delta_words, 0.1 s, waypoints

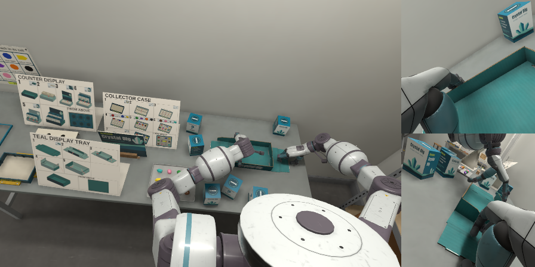R 629 1263 720, -16 99 -4, -98 -15 9, 32, tips 22 22 136, 24 94 138, 8 54 93. L 340 1228 764, 1 100 2, -5 2 -100, 119, tips 21 45 129, 32 -152 143, 6 -152 150. Base. Camera 1269, 8 81 58, 100 -9 0

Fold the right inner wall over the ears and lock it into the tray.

R left 11 down 3 away 2 tipaway 0 open 5t500495502i500500500m500500500 L left 1 down 11 tipaway 0t500496504i499504503m500500500 B500500500
